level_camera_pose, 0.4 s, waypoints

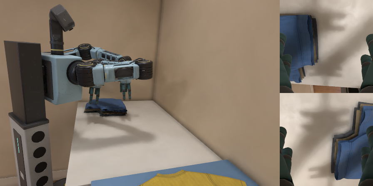R -278 325 1043, -19 97 15, -29 -20 94, 112, tips 19 -66 131, 19 66 131, -19 66 132, -19 -66 131. L -78 308 1106, 4 99 11, 26 10 -96, 112, tips 18 66 131, 19 -66 131, -19 -66 131, -19 66 131. Base. Camera 492, 2 26 97, 100 -7 0
R430581511481597515471480594112t500500500i500500500m500500500r500500500 L481577526504599511526510404112t500500500i500500500m500500500r500500500 B500500500

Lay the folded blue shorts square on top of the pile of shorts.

done
